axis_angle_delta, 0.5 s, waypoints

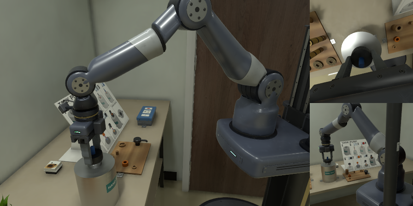R 629 94 177, 0 0 -100, -28 -96 0, 51. Base. Camera 507 616 532, -12 -92 -37, -99 14 -2

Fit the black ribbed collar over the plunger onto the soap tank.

position: -0.1 -0.1 -0.3; rotation: 0.00 0.00 -1.00 63.9; gripper: 4.3
base: 0.0 0.0 0.0
